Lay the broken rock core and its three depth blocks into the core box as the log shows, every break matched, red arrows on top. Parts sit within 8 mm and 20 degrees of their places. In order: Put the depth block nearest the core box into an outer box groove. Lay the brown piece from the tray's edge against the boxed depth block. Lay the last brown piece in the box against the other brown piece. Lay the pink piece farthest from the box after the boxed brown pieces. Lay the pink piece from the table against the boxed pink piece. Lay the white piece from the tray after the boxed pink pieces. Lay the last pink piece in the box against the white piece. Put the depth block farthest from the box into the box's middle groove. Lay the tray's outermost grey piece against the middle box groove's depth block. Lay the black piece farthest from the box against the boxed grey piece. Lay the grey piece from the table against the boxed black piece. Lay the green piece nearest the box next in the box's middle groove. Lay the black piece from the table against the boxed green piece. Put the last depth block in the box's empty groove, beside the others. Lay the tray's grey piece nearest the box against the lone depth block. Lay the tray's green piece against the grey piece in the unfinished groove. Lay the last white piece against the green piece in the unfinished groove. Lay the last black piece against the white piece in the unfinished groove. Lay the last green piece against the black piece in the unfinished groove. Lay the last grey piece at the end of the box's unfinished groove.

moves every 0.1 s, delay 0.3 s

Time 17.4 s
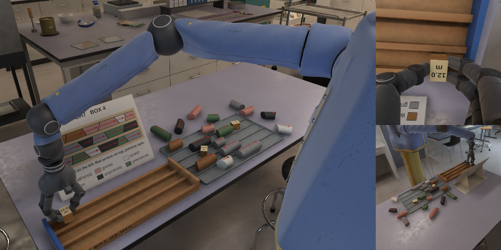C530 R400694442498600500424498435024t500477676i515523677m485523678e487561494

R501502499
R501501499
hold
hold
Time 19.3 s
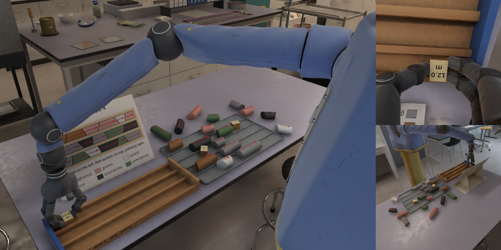C530 R400700442498600500424498435024t500476676i515523677m485523678e487565493

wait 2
Rt500520493i500484495m500483494
Rt500506499i500495499m500495499
R500500498t500499500i500501500m500501500
Rt500498500i500502500m500502500
Rt500497500i500503500m500503500
Ri500503500m500503500
Rt500499499
R501499498i500503500
Ri500503500
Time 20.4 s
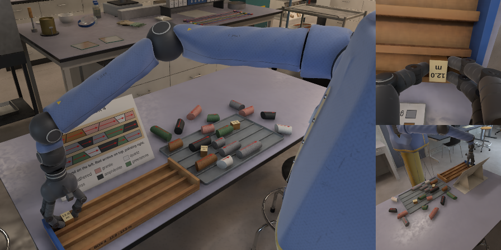C530 R400700442498600500424498435030t500473677i515525677m485525678e486565493

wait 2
Ri500503501
R500495499
R500486499
R502475500i500501500m500501500
R508467506i500499500
R516465516500503500500t500499501
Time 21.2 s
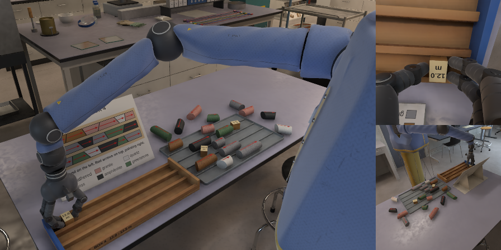C530 R400700442498600500424498435033t500472676i515528677m485527678e486565493

R529473531500507500500t500498501m500501500e520482540
R540484543500511500500e528486551
R546493549499513500500e535495558
R547498550499514499500e537501556
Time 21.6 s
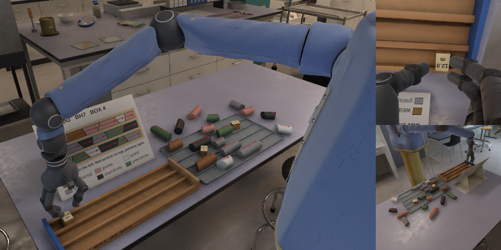C530 R403688445497600500423498436033t500472676i515528678m485528678e490557500

R547500550499515499500i500501500e539504553
R546500549500516499500e541502550
R548500550500517499500e544502548
R548499550500517500500e547501546
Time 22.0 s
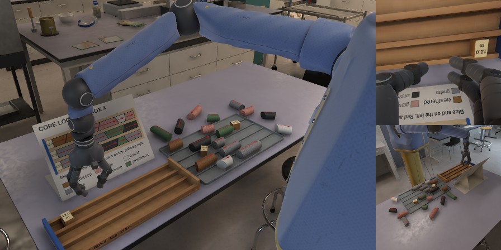C530 R421684464496600500413497451035t500471676i515528678m485528678e504553523

R547499549499519500500e549503544
R547499550499521500500e552503542
R547499550500522499500
R547500550500523499500
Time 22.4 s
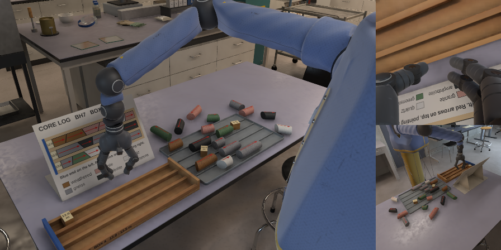C530 R440684485496600500404496473036t500471676i515529678m485528678e523553544

R545498548500523500500e554504532
R547499549500524500500e556503529
R547498548500524500500e557502526
R546499549500525500500e558507523
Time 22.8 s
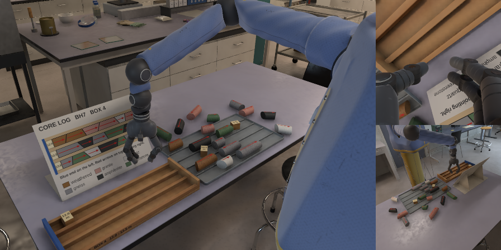C530 R460684507496600501400496505036t500471676i515529678m485528678e546554561

R543497550501525500500e557505520
R540500549500525500500e551505515
R527498546500523500500e539503510
R513500543501520500500e525505506
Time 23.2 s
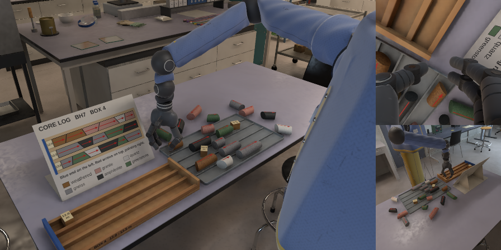C530 R479684528496600502408495539036t500471676i515529678m485528678e571555573

R495505535501516500500e504508501
R484509527501513500500e489506498
R486515515501508500500
R494514505501504500500
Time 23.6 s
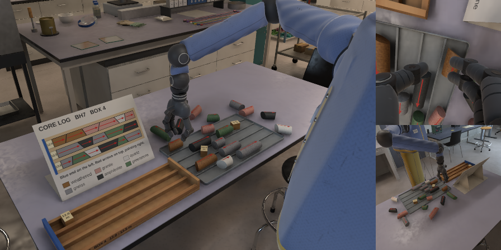C530 R491685549496600503426495567036t500471676i515529678m485528678e588556578

R500509500
hold
hold
hold
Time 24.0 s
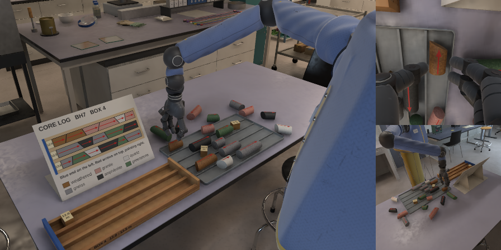C530 R486690557497600504436495577036t500471676i515529678m485528678e585559577

R500503498t500494500i500505500m500505500
R500507498m500506500
R500509499m500505500
R500509499
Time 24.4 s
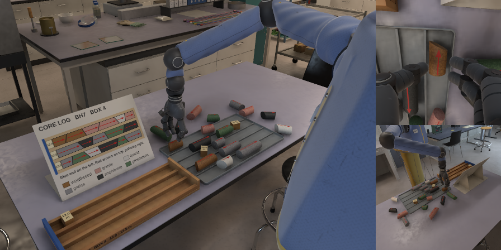C530 R486691557497600504436495577036t500471676i515529678m485528678e585560577

R500514498
R500518498500499501500
R500517499e496508499
R500512499e497507499
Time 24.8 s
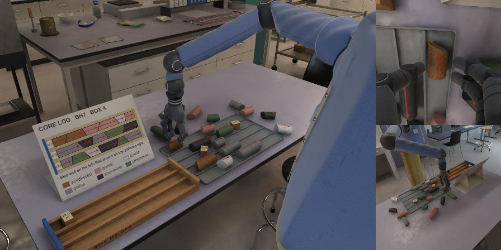C530 R486695557497600504436495577046t500465676i515534678m485534678e584562577

R500505499500500500500e497506499
Re500504500
hold
hold
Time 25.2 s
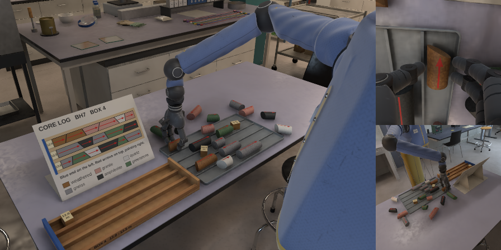C530 R486702557497600504435495576047t500465676i515534678m485534678e582565576

Rt500504500i500497500m500496500
Rt500505500i500496500m500495500
Rm500495500
Rt500505500i500496500m500501500
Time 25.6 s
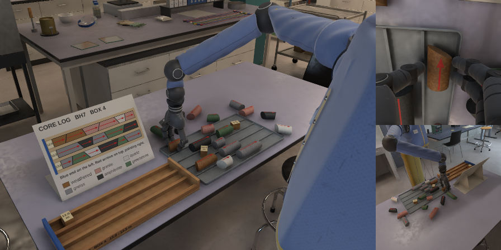C530 R486703557497600504435495576046t500465676i515533678m485534678e582566576

Rt500505499m500496499
Rt500516495i500489497m500487496
Rt500526490i500480494m500478493
Rt500529488i500478493m500476492
Rt500530488i500478493
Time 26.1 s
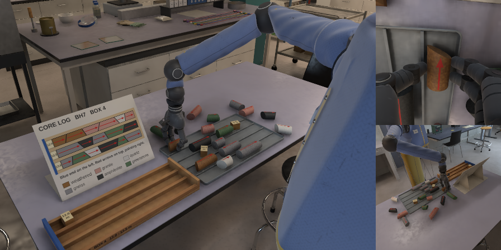C530 R486703557497600504435495576039t500469677i515530678m485531678e582566576

R500498499
R500496499
R500489499
R500479499
R501466498500497500500
R502458496500494500500e509480502
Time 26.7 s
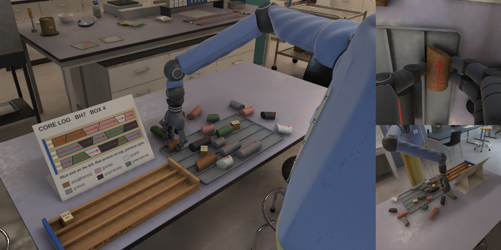C530 R486703557497600504435495576036t500470676i515529677m485529677e582566576

R506460492500489500500e511481502
R510469487500484499500e511485502
R514482481500481499500e508492501
R512490478500480499500e506494501
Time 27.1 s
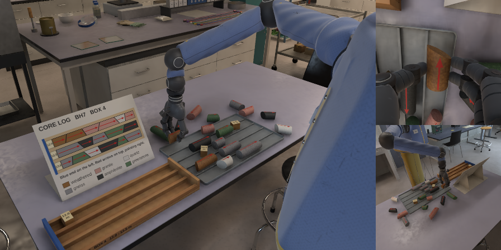C530 R486689556496600504431494572036t500470676i515529677m485529677e586560577

R506497476499481499500e497498499
R498498475499481499500e490499498
R491497475500481499500e482499496
R489498475500480499500e480499495
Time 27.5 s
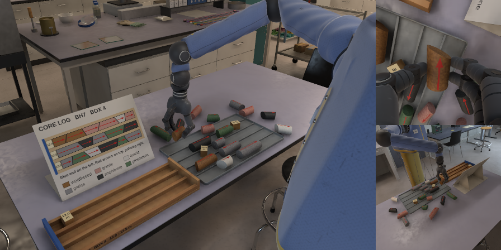C530 R491683549496600503414495551036t500470676i515529677m485529677e590555578

R486498476500480499500e479499495
R485497477499481500500e479499494
R484497478499481500500e479497494
R484499478500481500500
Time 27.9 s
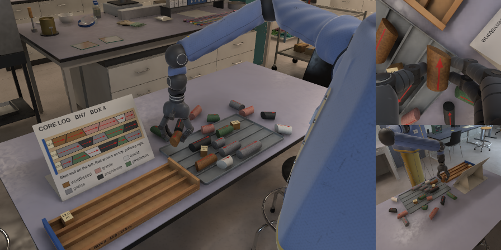C530 R488683539496600501403496525036t500470676i515529677m485529677e584554576

R482497479500481500500
R482498478500481500500
R482498478500481500500
R482498478500481500500e475497490
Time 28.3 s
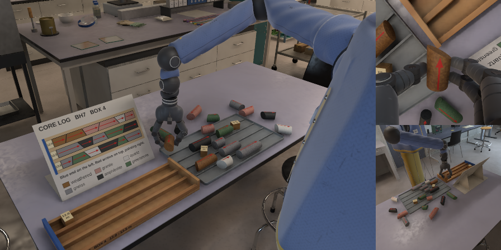C530 R481683530496600500400496497036t500470676i515529677m485529677e574552574

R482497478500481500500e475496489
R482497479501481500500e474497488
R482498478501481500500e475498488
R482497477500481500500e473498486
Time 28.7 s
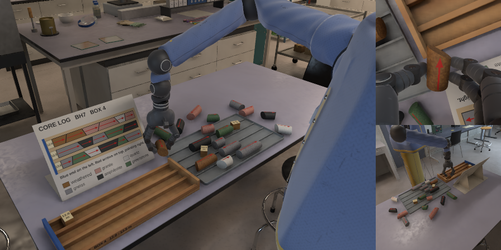C530 R473683521497600498405496470036t500470676i515529677m485529677e564551570

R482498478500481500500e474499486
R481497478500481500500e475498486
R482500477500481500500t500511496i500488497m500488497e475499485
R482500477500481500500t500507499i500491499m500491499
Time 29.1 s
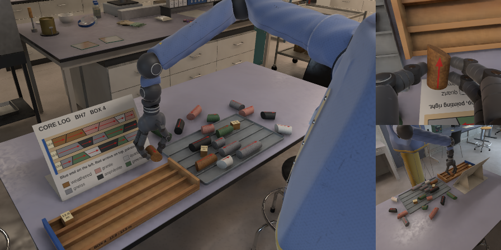C530 R465683512498600498417497445014t500483672i515520675m485519675e553549564

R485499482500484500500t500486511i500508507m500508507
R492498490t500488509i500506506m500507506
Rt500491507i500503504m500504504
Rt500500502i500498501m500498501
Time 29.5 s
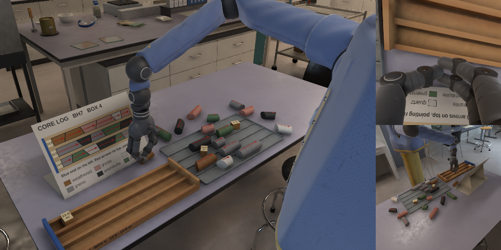C530 R457683503498600498435497424000t500497668i515508673m485507673e542548558

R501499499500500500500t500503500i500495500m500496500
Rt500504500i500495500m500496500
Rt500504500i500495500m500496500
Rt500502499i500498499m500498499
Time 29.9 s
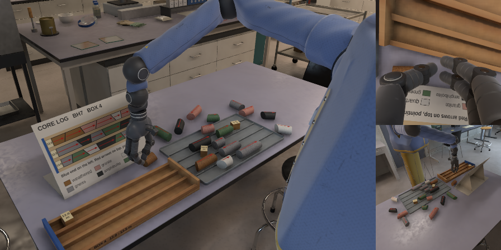C530 R456683502498600497438497421002t500488676i515512678m485512678e540547557

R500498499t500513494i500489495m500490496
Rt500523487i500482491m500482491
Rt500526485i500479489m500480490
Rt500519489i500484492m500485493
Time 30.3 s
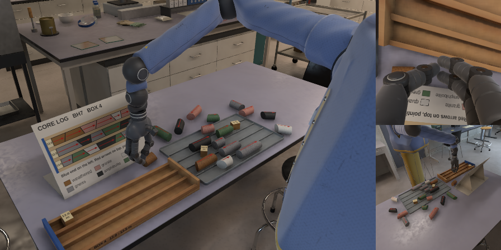C530 R456683502499600497438497421000t500492676i515507678m485508677e539547556

Rt500513493i500489495m500490496
Rt500507496i500494497m500495498
Rt500501499i500498500m500499500
Rt500496501i500502501m500503501
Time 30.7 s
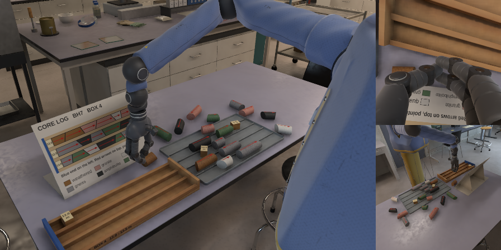C530 R456683502499600497438497421000t500496674i515504676m485505676e539547556

Ri500502501
R501499501500496500500t500496501i500503501m500504501
R501499508501487500500t500487502i500513502m500512502
R502499514501478500500t500476502i500524502m500524502
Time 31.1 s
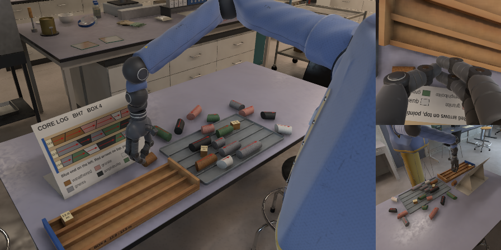C530 R456683502499600497438497421000t500493675i515506677m485506677e539547556

R502499516500472500500t500472501i500525501m500526501e502492500
R501499515500470500500i500521500m500520500
R501499515501469500500i500512499
R502500513501470499500m500504499
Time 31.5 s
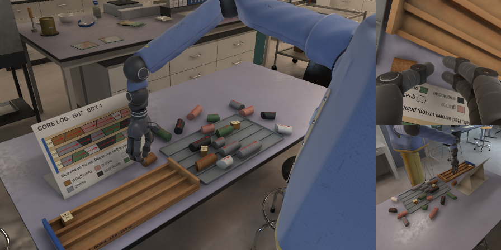C530 R457683506499600498457497410023t500476677i515521679m485522679e540546557

R501499513501470500500e500491498
R501498514501470500500t500501500
R502499514501470500500t500501500e505504504
R502499513501470500500i500499500e506509506
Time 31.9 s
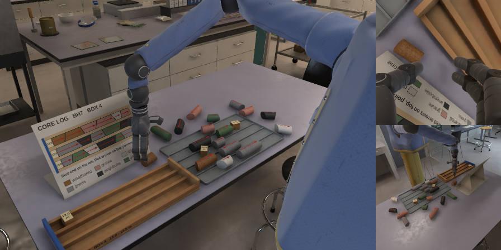C530 R457684513500600498501498400053t500461677i515537678m485536678e541542557

R502501514501470500500e505503504
R501501515501470500500e504502503
R502501517501470500500e507510506
R502503518500473500500
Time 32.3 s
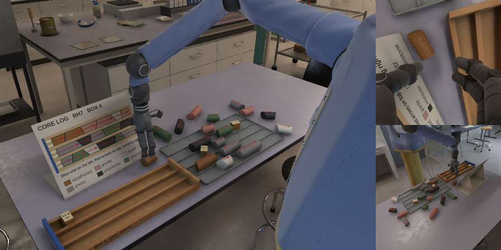C530 R457684519500600499544499410052t500462677i515537678m485537678e543541558

R503506517500479500500
R501505513501486501500
R501502506
R500499500500499500500
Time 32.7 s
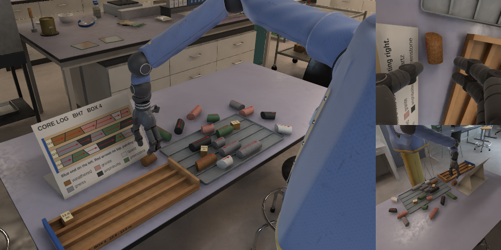C530 R458686527501600499576499435052t500462677i515536678m485537678e546543560

hold
hold
R497500504501500501500t500507500i500493500m500493500
R493501508502500503500t500512500i500487500m500488500
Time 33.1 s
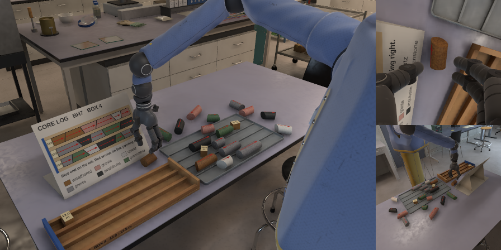C530 R458687530500600499581500441052t500462677i515536678m485537678e546543560

R491502510503500503500t500512500i500487500m500488500e502512503
R491504510503500504500t500511500i500489500m500488500e504519505
R494509507503501504500t500507498i500494498m500495499e504520505
R498512502503501504500t500503500i500496500m500498500
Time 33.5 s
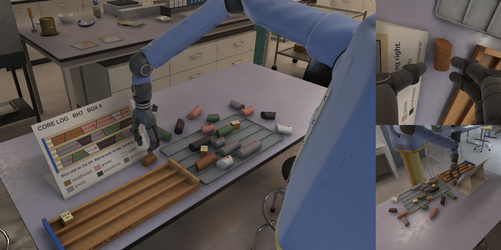C530 R456688532498600501581502441036t500470677i515528678m485529678e546543560

R500513499503500503500t500506499i500495499m500496499
R501511498502500502500t500513496i500489497m500489497
R501507498501500502500t500502500i500498500m500498500
Rt500496501i500503501m500501501
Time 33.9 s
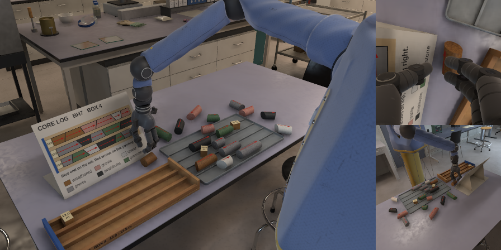C530 R454692535493600505580508441020t500478676i515520678m485522678e548549562

hold
R500498499
hold
hold
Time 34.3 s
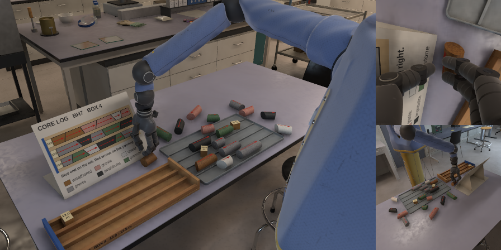C530 R454695535491599506580511441014t500481676i515517678m485518677e548552562

R501498500
hold
hold
hold
R501499499
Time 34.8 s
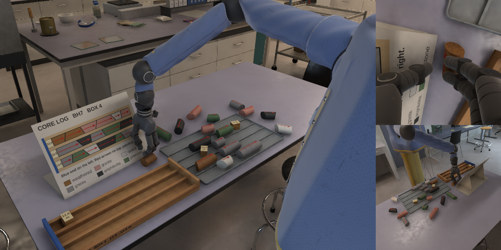C530 R454695535491599506580511441018t500479676i515519678m485519678e549552562

R500500499
R500501499
R500501499
R501501499
R501501499
R501501499
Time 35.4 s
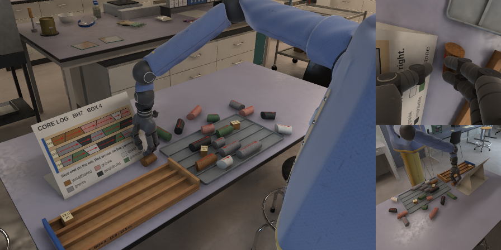C530 R454695535491599506580511441018t500479676i515519678m485519678e548552562

R500498499
R501498499
hold
hold
hold
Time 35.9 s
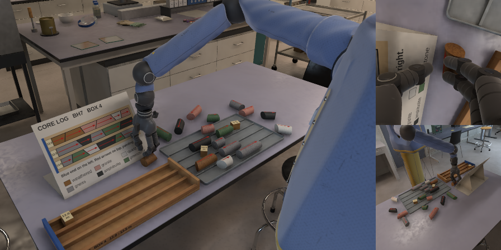C530 R454696535491599506580511441017t500479676i515519678m485519678e548552562

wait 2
R501499498
R502499497i500501500
R503499497
R504500496i500502501
R505500496m500502501
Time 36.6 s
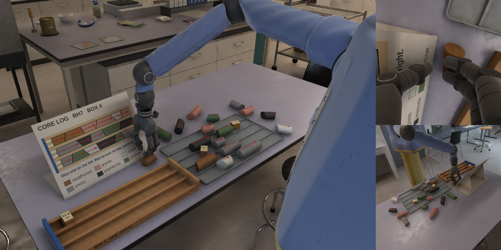C530 R454696535491599506580511441017t500479676i515519678m485519678e549552563

R505500496
R505500495i500503501
R506501495i500503501m500503501
R506501495i500504501
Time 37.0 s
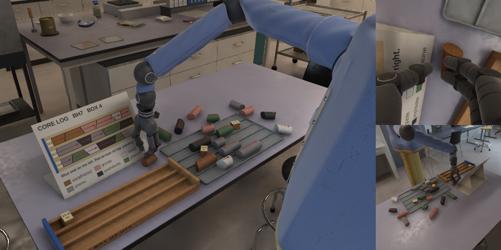C530 R455696534491599506580511441017t500479676i515518677m485518677e549552563

R506501495i500504502
R506501495i500505502m500504502
R506501495m500504502
R506501495
